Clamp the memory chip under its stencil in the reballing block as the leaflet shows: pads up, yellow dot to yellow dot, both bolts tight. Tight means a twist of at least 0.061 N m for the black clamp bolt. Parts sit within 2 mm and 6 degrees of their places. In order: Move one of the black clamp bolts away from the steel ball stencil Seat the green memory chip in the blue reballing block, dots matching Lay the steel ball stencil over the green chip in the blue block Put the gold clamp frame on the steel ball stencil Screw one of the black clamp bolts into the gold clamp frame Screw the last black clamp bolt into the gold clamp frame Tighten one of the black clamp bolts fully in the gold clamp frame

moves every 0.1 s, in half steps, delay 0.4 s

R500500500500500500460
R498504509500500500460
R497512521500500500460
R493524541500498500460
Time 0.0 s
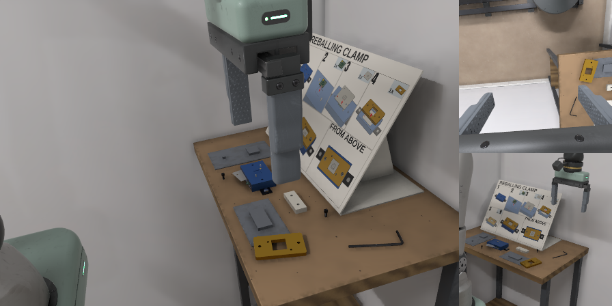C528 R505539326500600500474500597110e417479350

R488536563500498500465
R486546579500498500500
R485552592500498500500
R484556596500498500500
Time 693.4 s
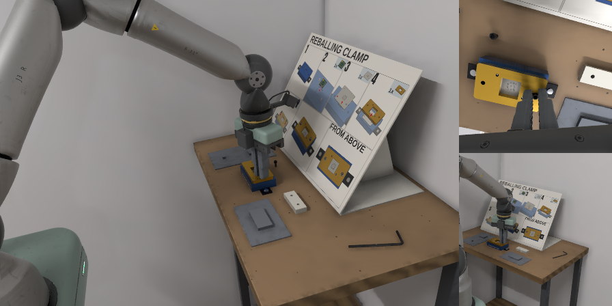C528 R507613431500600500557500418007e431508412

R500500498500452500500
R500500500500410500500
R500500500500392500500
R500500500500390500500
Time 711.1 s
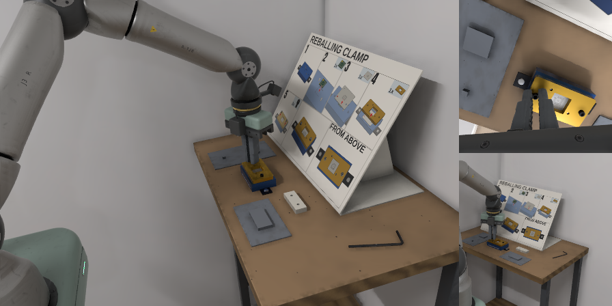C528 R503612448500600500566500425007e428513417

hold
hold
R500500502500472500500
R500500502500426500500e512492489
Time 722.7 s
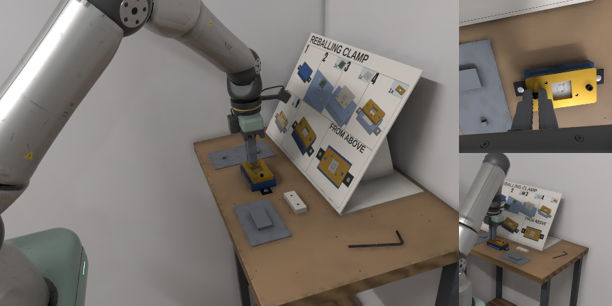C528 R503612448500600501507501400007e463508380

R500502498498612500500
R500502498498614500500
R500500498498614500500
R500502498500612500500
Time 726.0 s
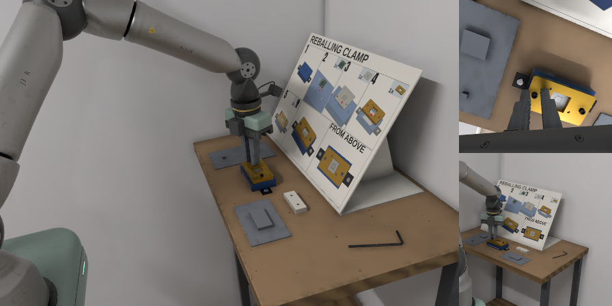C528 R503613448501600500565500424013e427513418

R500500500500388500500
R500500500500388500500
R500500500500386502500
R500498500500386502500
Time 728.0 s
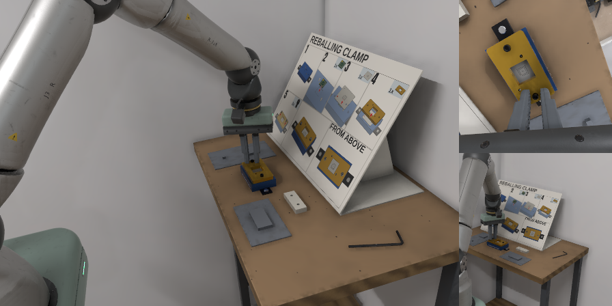C528 R503612448501600500400501492013e453505390

R500500500498388500500
R500500500500386500500
R500500500500388500500
R500500500500388500500
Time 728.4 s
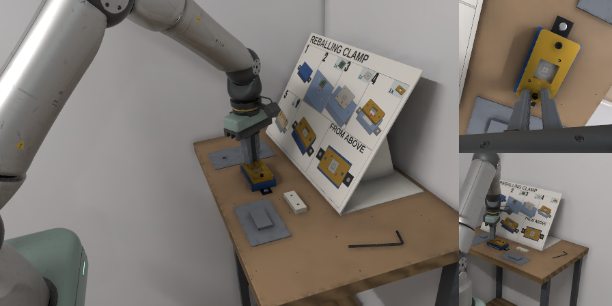C528 R503612448500600500442500418013e459506385

R500502500500386500500
R500500500500386500500e524514480
R500500500500414502487
R500500500500460502500
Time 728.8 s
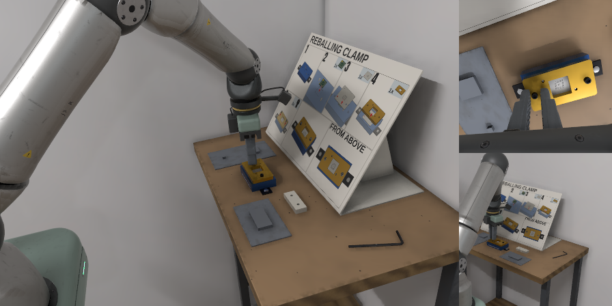C528 R503612448501600500525499403013e465509379

R500500500500490500500
hold
R500500500500528500500
R500502500500574500500
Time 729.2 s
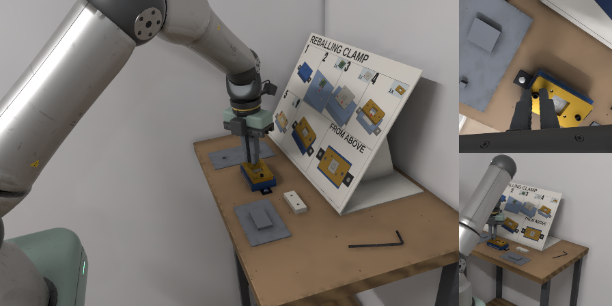C528 R503612448500600500581500441007e468511376

R500502500500602500500
R500502500500612500500
R500502500500612500500
R500502500498614500500
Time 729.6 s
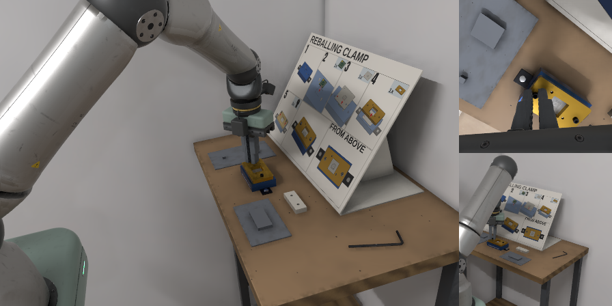C528 R503612448500600500578500438007e468511376

R500502498498614500500
R500502498498612499500
R500502498498612500500
R500502498500614500500
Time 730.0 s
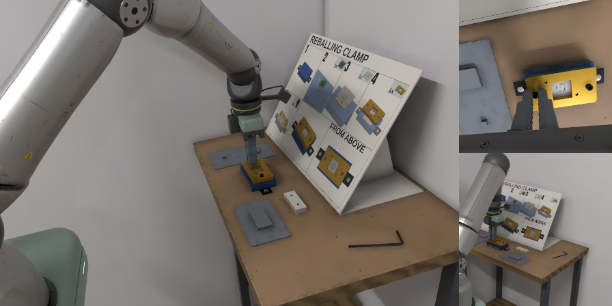C528 R503612448500600501507501400007e463508381

R500502498500614500500
R500502498498612500500
R499502496498612500500
R499502496498612500500
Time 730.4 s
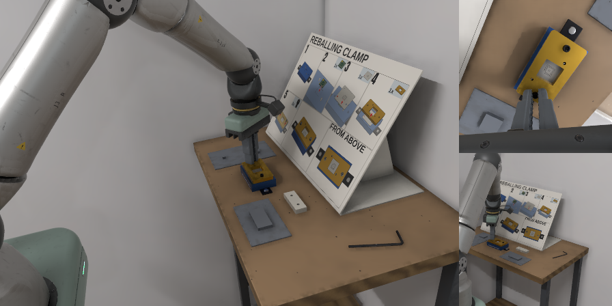C528 R503612448500600500428500430007e457506386

R499502496499614502500e472500529
R499502496499614502500
R498502499498612500500
R498502499498612500500
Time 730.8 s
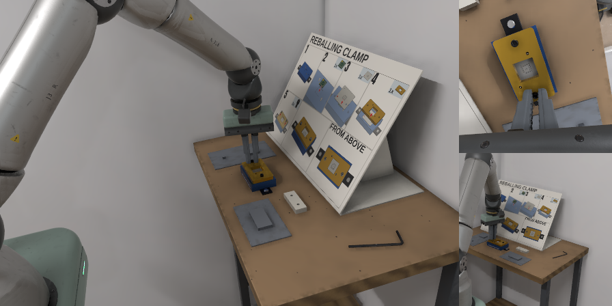C528 R503612448500600500401500510007e452505392

R498502499498612500500
R498502499500614500500
R498502499500614500500
R498502499498612500500
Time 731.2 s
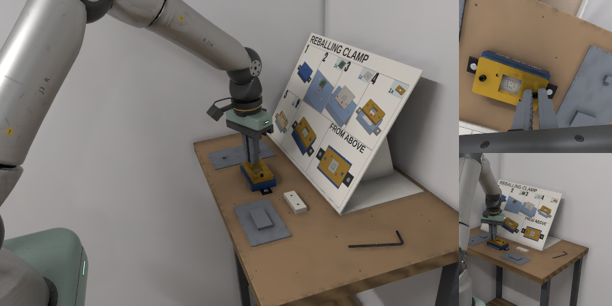C528 R503612448500600501444499583007e446505398

R498502499498612500500
R498502499500612500500
R498502499500612500500
R498502499500614500500
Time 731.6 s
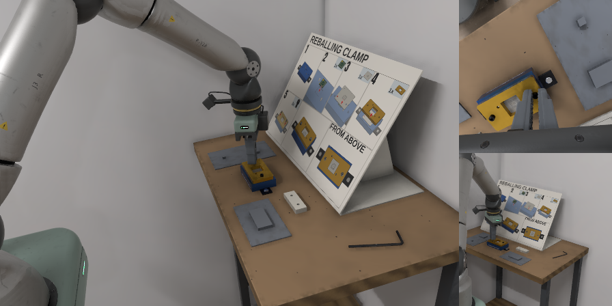C528 R503612448500600501528499596007e441506403

R498502500500614500500
R500502500500612500500
R500502500500612500500e473522533
R500500500500612500500
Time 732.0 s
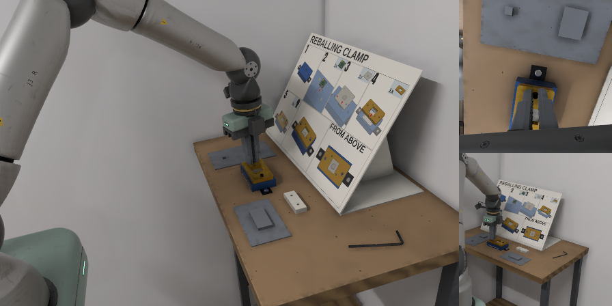C528 R503613448501600500591499541007e435508409

R500500500498588500500
R500500500498542500500
hold
hold
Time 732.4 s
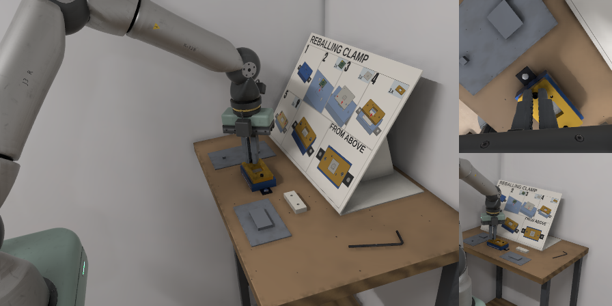C528 R503613448500600500585500447007e428512417

R500500500500500500515
R500500500502500500506
R500500500500492500500
R500502498500454500500
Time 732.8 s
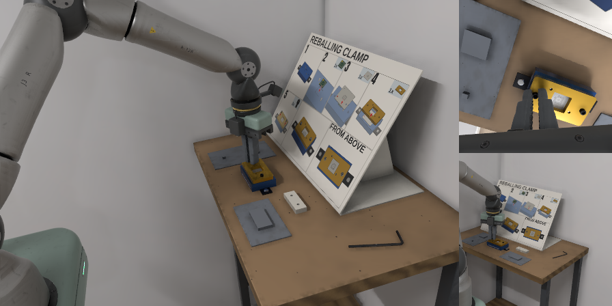C528 R503613448500600500566500425007e427514418

R500502500500414500500
R500498500500398500500
R500500500500394500500
R500500500500394500500
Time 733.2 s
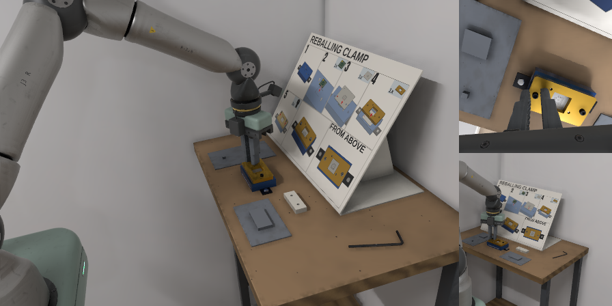C528 R503613448500600500571500430013e428513417

R500500500500394500500
R500498502500394500500
R500500498500394500500
R500500500500394500500
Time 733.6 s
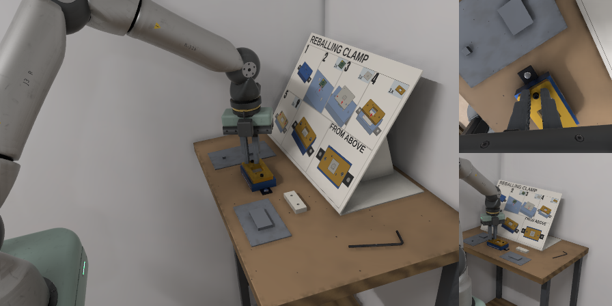C528 R503613448501600500600499500013e433509411

R500500500498394500500
R500500500498394500500
R500500500500394502500e520496481
R500500500500394502500
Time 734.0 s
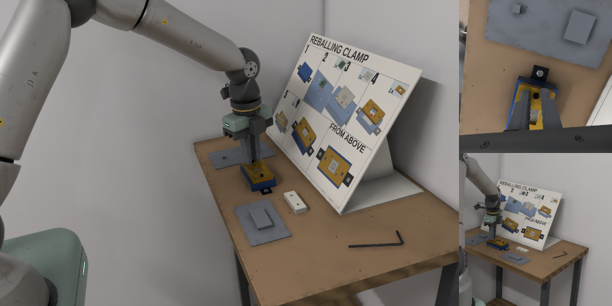C528 R503613448501600500575499566013e437507407

R500500500500402500487
R500498500500440500500
hold
hold
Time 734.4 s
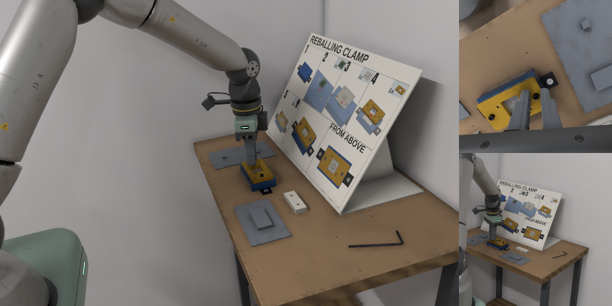C528 R503613448500600500503500600013e442505402

R500500500500508500500
R500500500500546500500
R500500500500586500500
R500500498500604500500
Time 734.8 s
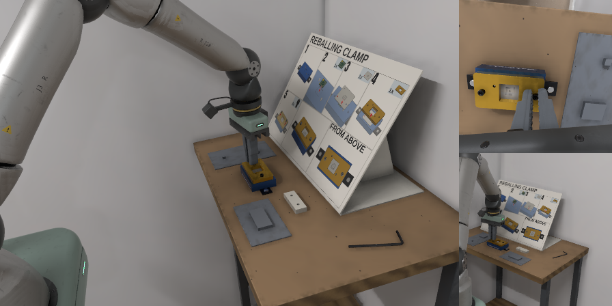C528 R503613448500600500457500590007e445505399

R500500498500606500500
R501500498498606500500
R501500498498606500500
R500500498500606498500
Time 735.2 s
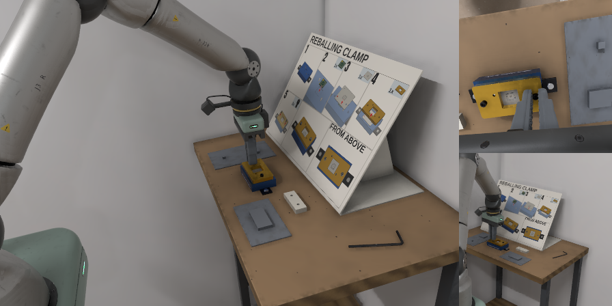C528 R503613448500600500490500600007e443505401

R500500498500600498500
R500500498498562500500
hold
R500500498500504500500
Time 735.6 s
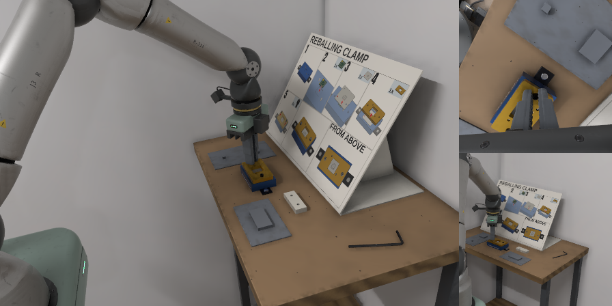C528 R503613448500600500573500568008e437507407

hold
hold
R498500499500532500500
R498500499500566500500
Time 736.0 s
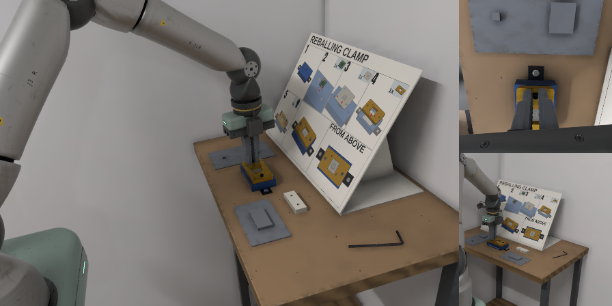C528 R503613448500600500593500536007e435508409

R498500500500578500500
R498500500500574502500
R498500500500546500500
R500500500500516500500
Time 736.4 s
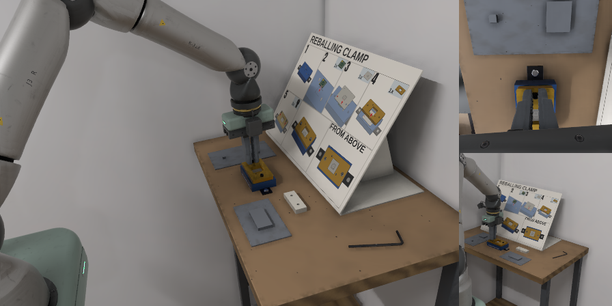C528 R503613448501600500598499519007e434509411

hold
hold
R500500500500500500514
R500500500500500500506
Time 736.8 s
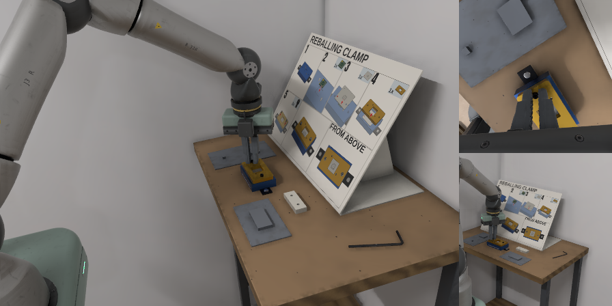C528 R503613448500600500597500477007e432510413

hold
hold
R500494498500496500500
R500486498500488500500
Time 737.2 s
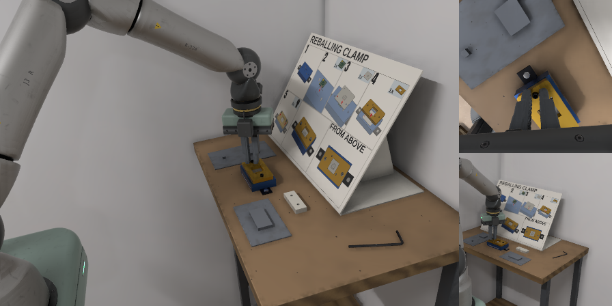C528 R503613448500600500597500476021e432510413

R502484491500468500500
R506492484500440500500e508488484
R507498478500420500500
R506500476500410500500
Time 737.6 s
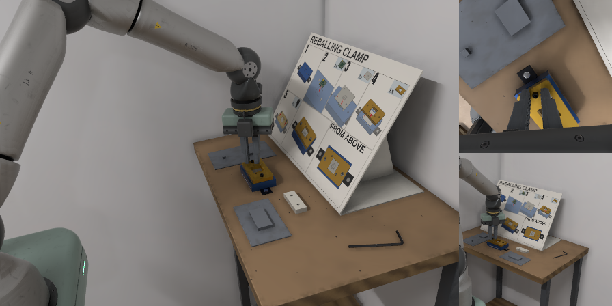C528 R503612448500600500598500479013e432509412

R506498476500406500500
R508500473500402500500
R508500473500402500500
R508500473500404500500
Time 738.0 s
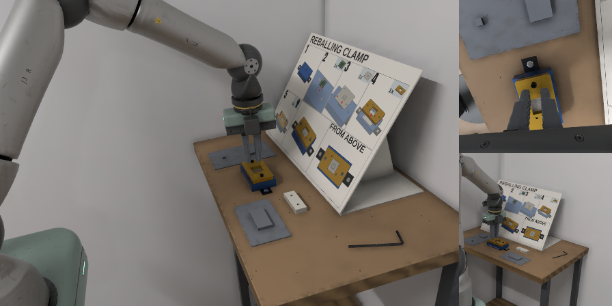C528 R504610444500600500596500527013e435506407

R506500476500404500500
R506500476500402500500
R506500476500408500500
R505498478500420500500
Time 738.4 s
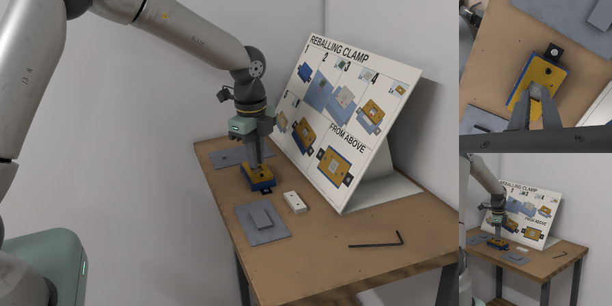C528 R505610439500600500560500580013e439503401

R504504485498442500500
R502514491500470500500
R501518498500488500500
hold
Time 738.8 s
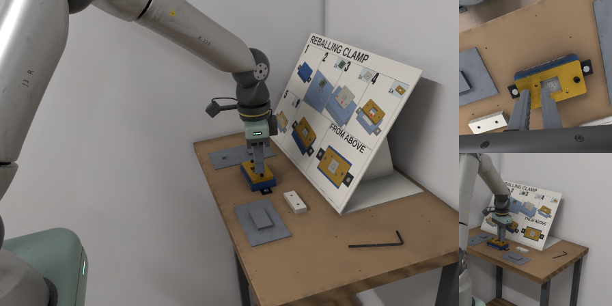C528 R507610433500600500491500600013e443500393

R500502500500500500487
hold
hold
hold
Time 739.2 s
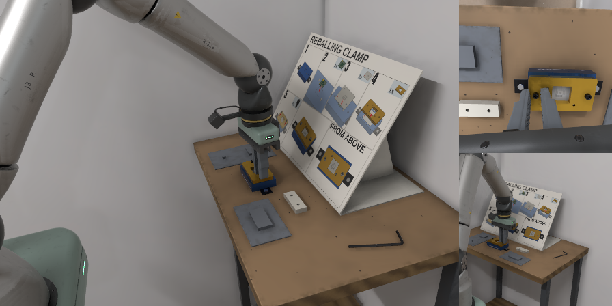C528 R507613431500600500462500593013e446501391

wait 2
R500500498500546500500
R500500498500592500500
R500500498498608500500
R500500498498610500500
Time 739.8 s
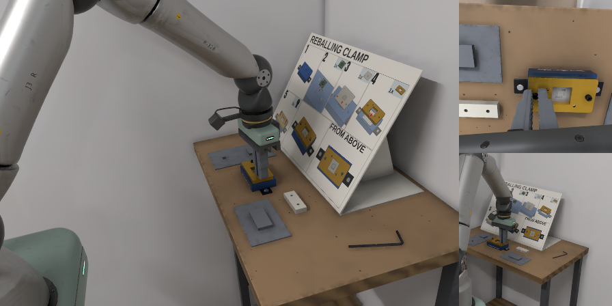C528 R507613431500600500463500593007e446500391

R500500498500608500500
R500500498500608500500e475510533
R500500498498610500500
R500500498498602500500
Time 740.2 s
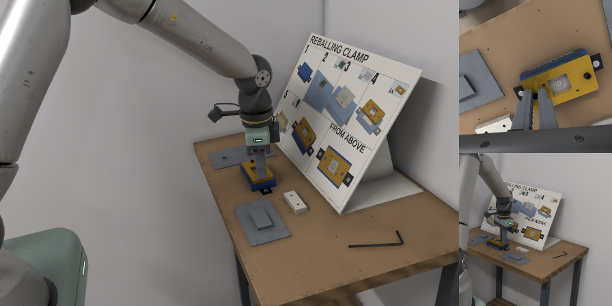C528 R507613431500600500517500599007e443501395

R500500498500562500500
R500500498500522500500
hold
hold
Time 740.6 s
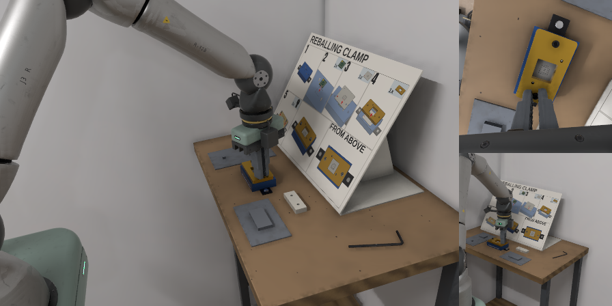C528 R507613431500600500589500546007e438504403

R500500500500534500500
R500500500500568500500
R498500500498578500500
R500500500498572500500
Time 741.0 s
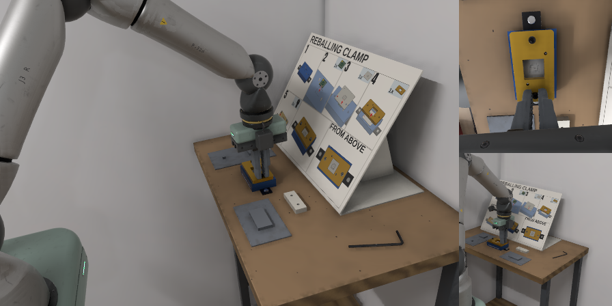C528 R507613431500600500596500529007e437504403

R500500500500546498500
hold
hold
hold
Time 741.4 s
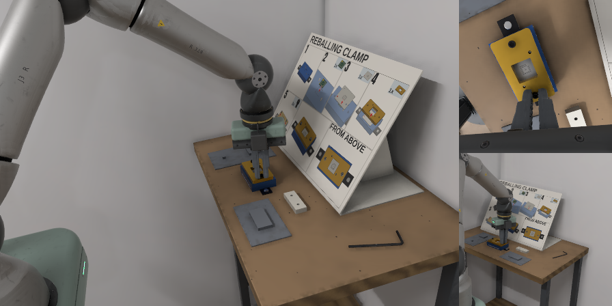C528 R507613431499600500598501482007e434506408

R500500500500500500514
R500500500500500500513
hold
hold
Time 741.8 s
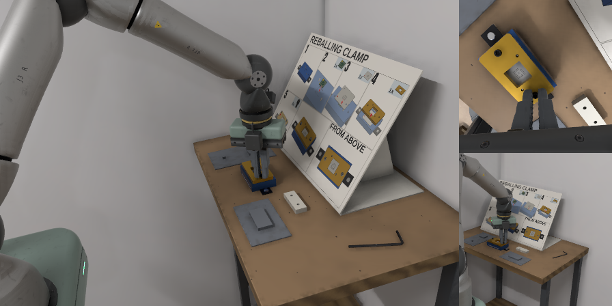C528 R507613431500600500595500469007e434506408

R500492500
R500478500
R494456501
R485436506
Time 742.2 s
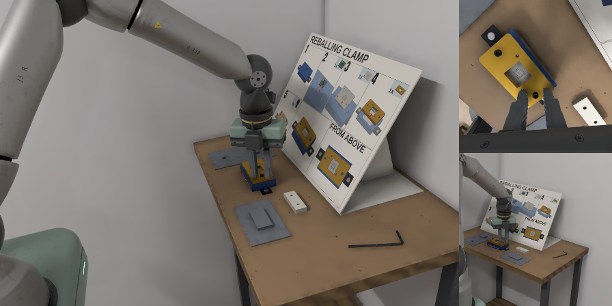C528 R507613431500600500595500469020e434506408

R474424511500500500540
R467420510
R467432510
R477454508
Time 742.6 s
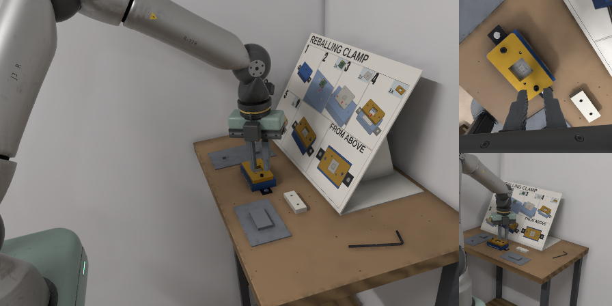C528 R506606431500600500595500469020e432504407

R487476505
R496490501
hold
hold
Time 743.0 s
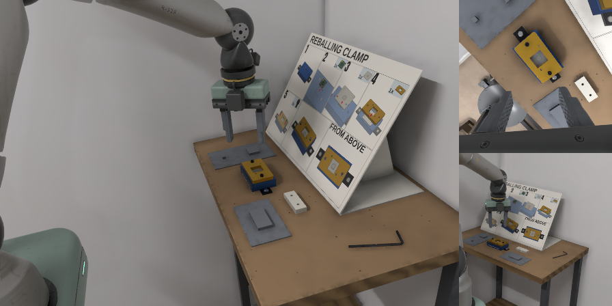C528 R499589434500600500595500469060e423496400

hold
hold
hold
hold
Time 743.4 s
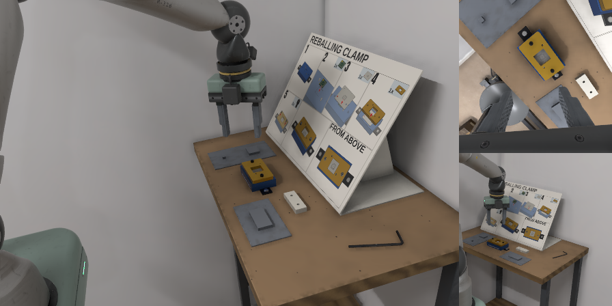C528 R499588434500600500595500469060e422495399

hold
hold
hold
hold
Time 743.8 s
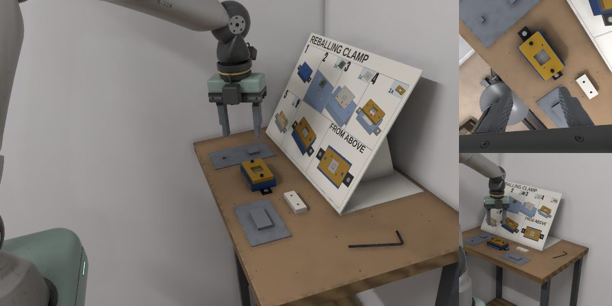C528 R499588434500600500595500469060e422495399

hold
hold
hold
hold
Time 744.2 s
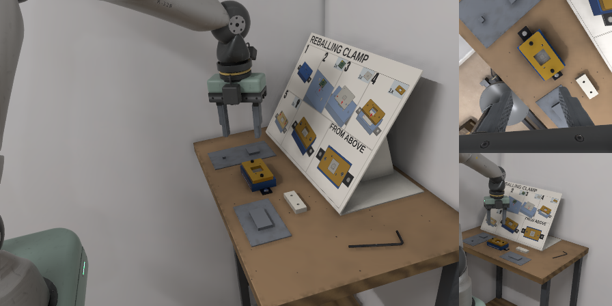C528 R499588434500600500595500469060e422495399

done
